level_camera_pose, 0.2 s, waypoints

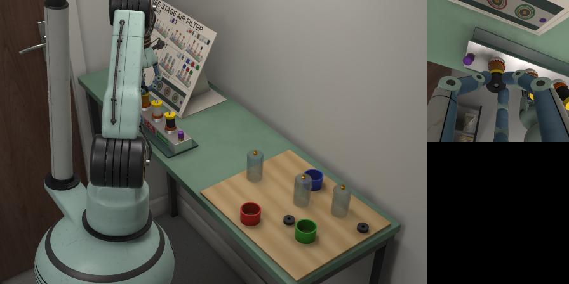R -227 1024 1700, 0 100 -1, 42 -1 -91, 21, tips 0 -19 146, 14 7 145, -11 17 146. Base. Camera 1991, -1 59 81, 100 1 0
R443756675500600499542499409021t500500500i500500500m500500500 B500500500

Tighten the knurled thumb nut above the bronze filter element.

R442756675500600499542499409007t500502499i498501499m502497498
